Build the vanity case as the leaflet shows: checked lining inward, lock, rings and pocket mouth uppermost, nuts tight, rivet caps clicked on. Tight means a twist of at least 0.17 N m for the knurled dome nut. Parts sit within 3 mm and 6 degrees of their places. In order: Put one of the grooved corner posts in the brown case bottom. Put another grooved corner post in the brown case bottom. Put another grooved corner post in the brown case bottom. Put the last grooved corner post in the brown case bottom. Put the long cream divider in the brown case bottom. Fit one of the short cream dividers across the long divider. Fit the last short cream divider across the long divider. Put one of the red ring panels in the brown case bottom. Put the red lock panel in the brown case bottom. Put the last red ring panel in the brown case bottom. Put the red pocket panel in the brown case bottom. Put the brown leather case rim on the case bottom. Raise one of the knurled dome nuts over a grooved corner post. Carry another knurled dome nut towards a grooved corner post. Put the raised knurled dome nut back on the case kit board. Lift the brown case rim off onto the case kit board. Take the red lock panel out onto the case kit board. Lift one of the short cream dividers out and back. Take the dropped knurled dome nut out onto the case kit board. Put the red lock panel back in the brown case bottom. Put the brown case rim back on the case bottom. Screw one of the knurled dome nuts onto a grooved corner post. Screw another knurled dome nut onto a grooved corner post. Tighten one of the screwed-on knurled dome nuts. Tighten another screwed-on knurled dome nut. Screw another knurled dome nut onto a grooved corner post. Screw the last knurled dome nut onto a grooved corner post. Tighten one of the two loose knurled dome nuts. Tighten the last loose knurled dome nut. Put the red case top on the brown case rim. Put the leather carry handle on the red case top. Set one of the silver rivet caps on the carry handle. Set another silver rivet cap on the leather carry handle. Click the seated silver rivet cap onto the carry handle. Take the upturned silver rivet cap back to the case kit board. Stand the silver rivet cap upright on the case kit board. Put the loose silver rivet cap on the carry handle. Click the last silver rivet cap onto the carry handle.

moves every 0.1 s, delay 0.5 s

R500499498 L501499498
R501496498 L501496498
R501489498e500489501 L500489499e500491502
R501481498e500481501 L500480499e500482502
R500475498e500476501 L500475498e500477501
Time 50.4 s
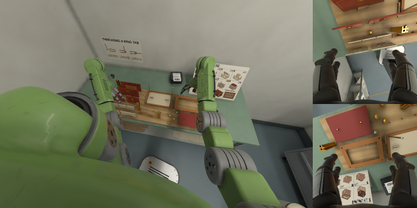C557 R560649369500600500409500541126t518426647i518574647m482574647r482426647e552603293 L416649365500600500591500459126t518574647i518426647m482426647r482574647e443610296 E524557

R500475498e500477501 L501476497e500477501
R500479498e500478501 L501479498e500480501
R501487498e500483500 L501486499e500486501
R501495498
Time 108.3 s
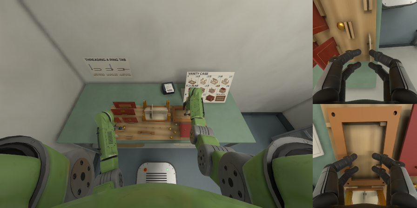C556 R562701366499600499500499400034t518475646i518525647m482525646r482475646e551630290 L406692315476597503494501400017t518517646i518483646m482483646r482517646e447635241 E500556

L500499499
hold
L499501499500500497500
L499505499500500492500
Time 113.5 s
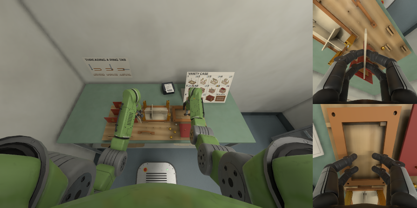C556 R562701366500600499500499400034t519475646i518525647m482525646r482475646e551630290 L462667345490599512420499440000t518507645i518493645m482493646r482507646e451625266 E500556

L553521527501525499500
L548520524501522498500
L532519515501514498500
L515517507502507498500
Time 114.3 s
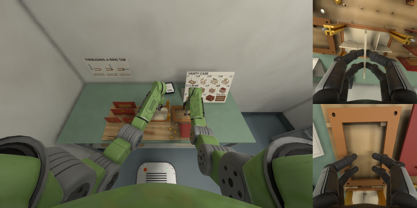C556 R562701365499600499500499400034t519475646i518525647m482525646r482475646e551630289 L501677365499599513400499497000t518507645i518493645m482493646r482506646e467619288 E500556

L499500499
hold
hold
L499500500
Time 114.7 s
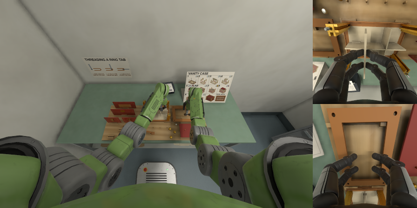C556 R562700365500600499500499400034t518475646i518525647m482525646r482475646e551630289 L504681366500599514400500500000t518507645i518493645m482493646r482507646e468620288 E500556

L498500500501500499500
hold
L499500499
L500502499
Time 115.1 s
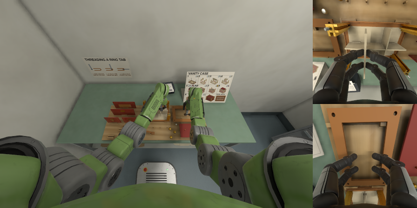C556 R562701365499600499500499400034t518475646i518525647m482525646r482475646e551630289 L503682366500599514400500500000t518507645i518493645m482493646r482507646e468620288 E500556

L500504499
L499505498
L499505498
L499505499
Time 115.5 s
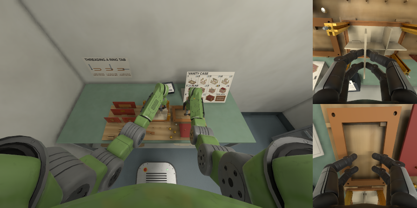C556 R562701365499600499500499400034t518475646i518525647m482525646r482475646e551630289 L503682367501599515400501500000t518507645i518493645m482493646r482507646e468620288 E500556

L499504499
L499504499
L499504499500500500500
L499504499
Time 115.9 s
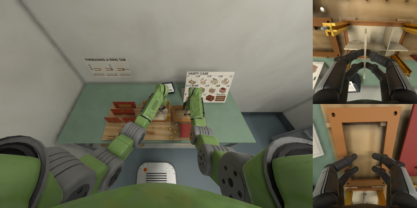C556 R562701365499600499500499400034t519475646i518525647m482525646r482475646e551630289 L503683367501599515400501500000t518507645i518493645m482493646r482507646e468620288 E500556

L499504499
L499504499
L499504499
L499505499
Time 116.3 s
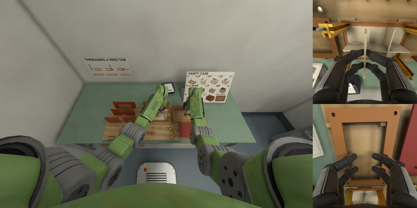C556 R562701365499600499500499400034t518475646i518525647m482525646r482475646e551630289 L503686367501599515400501500000t518507645i518493645m482493646r482507646e468621288 E500556

L499505498
L499505498
L499504499
L499504499
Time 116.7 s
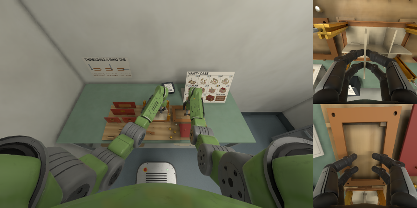C556 R562701365499600499500499400034t518475646i518525647m482525646r482475646e551630289 L503688367501599515400501500000t518507645i518493645m482493646r482507646e468621288 E500556

L499503499
hold
hold
hold
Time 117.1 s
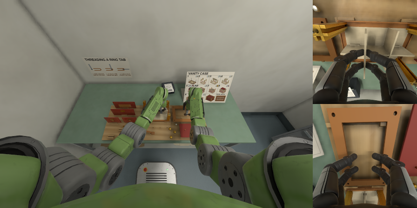C556 R562701365499600499500499400034t518475646i518525647m482525646r482475646e551630289 L503691367501599515400501500000t518507645i518493645m482493646r482507646e468622288 E500556

hold
hold
L499499498
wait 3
L499508499
L498515499
L499515499
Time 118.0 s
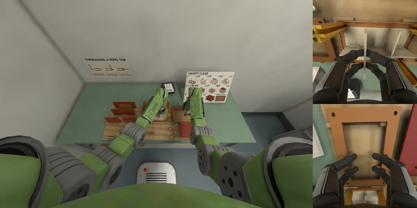C556 R562701365499600499500499400034t518475646i518525647m482525646r482475646e551630289 L503692366501599515400501500000t518507645i518493645m482493646r482507646e468622288 E500556

L499509500
L499505499
hold
hold
Lt500482490i500527483m500528483r500472484
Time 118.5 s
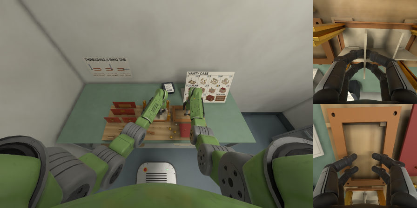C556 R562701365499600499500499400034t518475646i518525647m482525646r482475646e551630289 L503696367501599515400501500000t518507645i518493645m482493646r482507646e468623289 E500556

Lt500494497i500510495m500510495r500490495
Lt500501500i500499500m500499500r500501500
Lt500501500i500499500
Lt500502500i500499500m500499500r500501500
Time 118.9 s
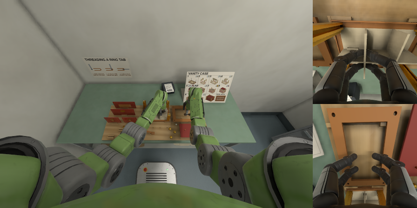C556 R562701365499600499500499400034t519475646i518525647m482525646r482475646e551630289 L503698367501599515400501500000t518507645i518493645m482493646r482507646e468623289 E500556

Lt500502500i500499500m500499500r500502500
Lt500506500i500494500m500494500r500507500
Lt500507500i500492500m500491500r500509500
Lm500493500r500507500
Lt500503501
Li500499501
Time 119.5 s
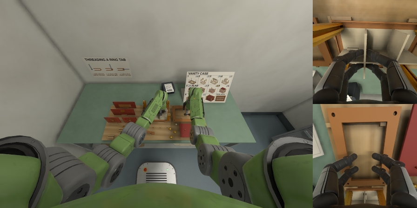C556 R562701365499600499500499400034t519475646i518525647m482525646r482475646e551630289 L503698367501599515400501500003t518510646i518491646m482491646r482509646e468623289 E500556

L499498499
hold
hold
L499497498
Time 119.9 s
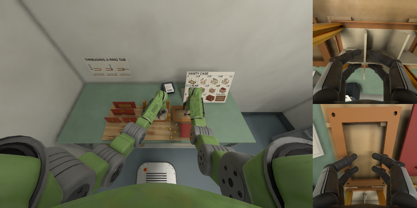C556 R562701365499600499500499400034t518475646i518525647m482525646r482475646e551630289 L503698367501599515400501500017t518517646i518483646m482483646r482517646e468623289 E500556

L499484498
L496470498500497500500i500499500
L480464493501486500500
L463466486502474501500
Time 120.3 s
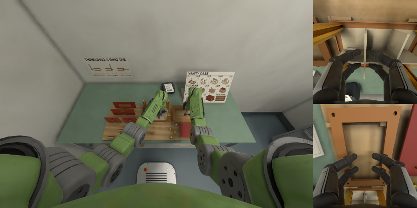C556 R562701365499600499500499400034t518475646i518525647m482525646r482475646e551630289 L503698367501599515400501500018t518517647i518483647m482483646r482517646e468623289 E500556

L449470481502464501500
L443473480502459501500
L443477480502460502500
L448481482501463503500
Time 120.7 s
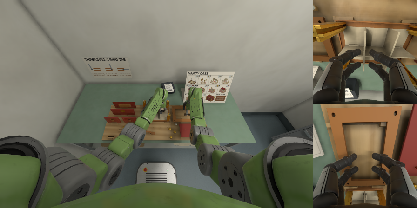C556 R562701365499600499500499400034t518475646i518525647m482525646r482475646e551630289 L500688365500599516400501492018t518517647i518483647m482483646r482517646e466623286 E500556

L457489486500468503500
L465497488500473502500e492499494
L465504488500474503500e492501493
L461509486500472503500e491504493
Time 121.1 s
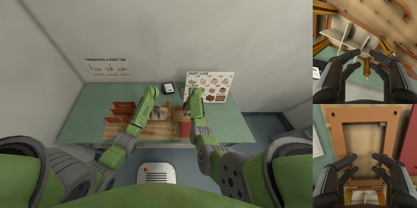C556 R562700365499600499500499400034t519475646i518525647m482525646r482475646e551630290 L478676358490598517419502442018t518517647i518482647m482483646r482518646e457627276 E500556

L455515484500468503500e490506493
L452516484501466503500
L462516486500473503500
L477513492500484502500
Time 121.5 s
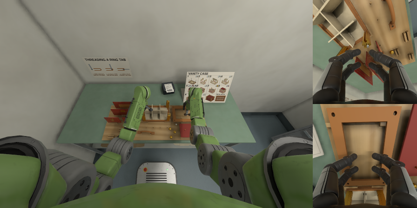C556 R562701365499600499500499400034t518475646i518525647m482525646r482475646e551631290 L463674353483598513446502416018t518517647i518482647m482483646r482518646e454627272 E500556

L490508496500493501500
hold
hold
hold
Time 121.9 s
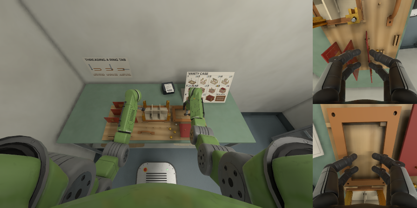C556 R562701365499600499500499400034t518475646i518525647m482525646r482475646e551630290 L443681346475597502492501400018t518517647i518482647m482483646r482518646e449630269 E500556

hold
hold
L500510499500499500500
L500519499
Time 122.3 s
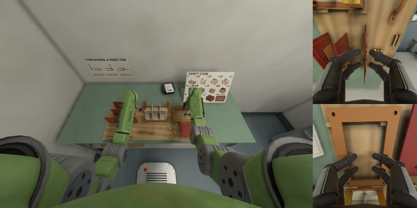C556 R562701365499600499500499400034t518475646i518525647m482525646r482475646e551630289 L440683345474597501499500400018t518517647i518482647m482483646r482518646e448631268 E500556

L500521498
L500515499501500500500
L500508499
hold
L499500498
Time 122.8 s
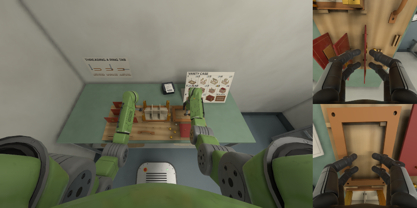C556 R562701365500600499500499400034t518475646i518525647m482525646r482475646e551630290 L441686346474597500499500400018t518517647i518482647m482483646r482518646e448632269 E500556

Lt500497500i500504499m500502500r500498500
Lt500495500i500506499m500504500r500496500
Li500505500m500504500
Lt500495500i500504500m500504500r500496500
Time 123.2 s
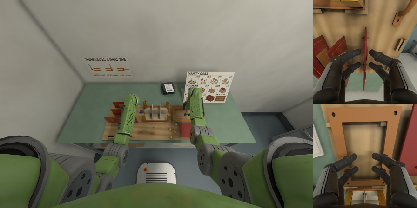C556 R562701365500600499500499400034t519475646i518525647m482525646r482475646e551630289 L441692345474596501500501400018t518517647i518482647m482483646r482518646e448633268 E500556

Lt500495500i500504500m500504500r500496500
Lt500495500i500505500m500504500r500496500
Lt500495500i500505500m500504500r500496500
Lt501500500i500499500m500505500r500496500
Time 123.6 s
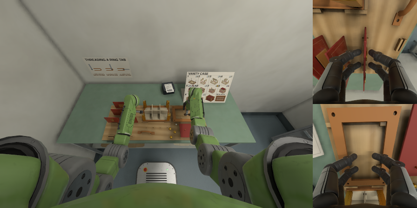C556 R562701365500600499500499400034t518475646i518525647m482525646r482475646e551630290 L440692345474597501500501400011t518514647i518486646m482485646r482515646e448633268 E500556

Li500499499m500502500r500496500
Lt500500499m500500499r500496500
Lt500492497i500510496m500508496r500493497
Lt500482491i500525488m500524487r500479488
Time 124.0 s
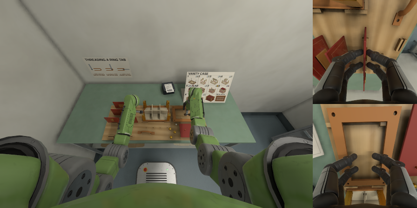C556 R562701365500600499500499400034t519475646i518525647m482525646r482475646e551630290 L440692345474596501500501400003t518509647i518489647m482489646r482512646e448633268 E500556

Lt500474485i500536478m500536477r500467477
Lt500473483i500538475m500537475r500465475
Li500537476
Lr500466476
hold
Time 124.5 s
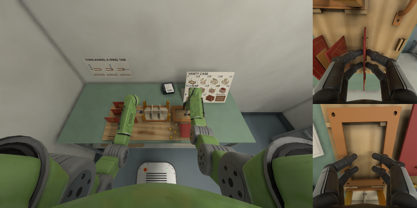C556 R562701365500600499500499400034t518475646i518525647m482525646r482475646e551630290 L440692345474596501500501400001t518507646i518490646m482490646r482508646e448633268 E500556

hold
L500485499
L501469500500502500500
L507457504500511500500
L514452509500522500500
L521448514500534500500
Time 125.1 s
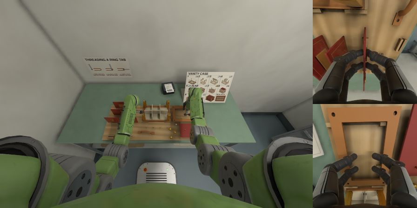C556 R562701365500600499500499400034t518475646i518525647m482525646r482475646e551630290 L440692345474596501500501400000t519506646i518492646m482492646r482507645e448633268 E500556

Re500500502 L524449517499542500500e505477508
L523459516499540500500
L520470514499535500500
L518479513500531500500
